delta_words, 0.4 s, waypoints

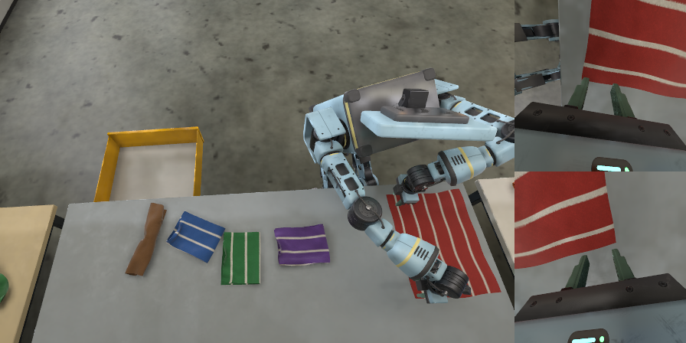R 533 1143 86, 0 100 0, 2 0 -100, 43. L 532 1143 432, 0 100 0, 1 0 -100, 41. Base. Camera 2000, -4 89 45, 100 5 0

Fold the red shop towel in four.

R right 17 down 41 near 1 ccw 2 L left 1 down 39 away 5 cw 2 B500500500
